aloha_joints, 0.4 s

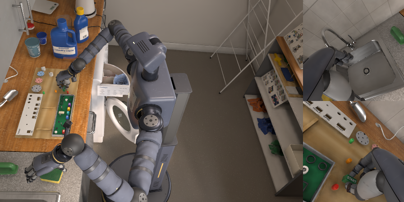R joints 63 77 -92 115 33 -48 71, 482 -366 36, 0 0 -100, 99 -13 0, 3, tips 15 33 124, 16 58 125, 7 44 72, -10 40 64, -22 39 58. L joints 81 72 -42 108 79 -98 29, 489 388 402, 0 0 -100, -100 0 0, 96, tips 15 12 123, 21 -106 124, 4 -106 125, -13 -107 122, -28 -104 102. Torso joints 826. Base. Camera 323 920 1431, -21 -62 -76, -98 17 13
[1.418, 1.261, -0.727, 1.880, 1.380, -1.702, 0.509, 1.00, 0.015, 0.012, 0.123, 0.021, -0.106, 0.124, 0.004, -0.106, 0.125, -0.013, -0.107, 0.122, -0.028, -0.104, 0.102, 1.092, 1.342, -1.611, 2.005, 0.567, -0.830, 1.238, 0.03, 0.015, 0.033, 0.124, 0.016, 0.058, 0.125, 0.007, 0.044, 0.072, -0.010, 0.040, 0.064, -0.022, 0.039, 0.058, 0.826, 0.000, 0.000, 0.000]

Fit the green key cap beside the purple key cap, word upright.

[1.417, 1.262, -0.727, 1.880, 1.381, -1.702, 0.509, 1.00, 0.015, 0.012, 0.123, 0.021, -0.106, 0.124, 0.004, -0.106, 0.125, -0.013, -0.107, 0.122, -0.028, -0.104, 0.102, 1.101, 1.351, -1.605, 2.015, 0.584, -0.838, 1.225, 0.00, 0.015, 0.035, 0.124, 0.016, 0.056, 0.125, 0.006, 0.044, 0.072, -0.010, 0.040, 0.064, -0.022, 0.039, 0.057, 0.826, 0.000, 0.000, 0.000]
